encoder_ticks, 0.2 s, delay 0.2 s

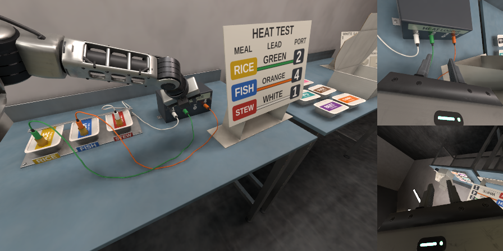R joints -54 35 136 135 -77 94 144, 123 -503 342, 81 -40 -42, 3 75 -66, 32. L joints 111 39 -117 100 62 -54 -76, 595 172 140, 67 -3 -74, 35 -87 36, 41. Torso joints 415. Base. Head 17 38. Camera 123 25 421, 75 23 -61, 29 -96 0
1435,2445,3595,3581,1168,3116,3681,32,3309,2493,718,3186,2758,1438,1179,41,415,0,0,2048,2241,2479

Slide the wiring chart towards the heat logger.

1435,2445,3595,3581,1168,3116,3681,32,3334,2613,714,3292,2805,1565,974,41,415,0,0,2048,2241,2479
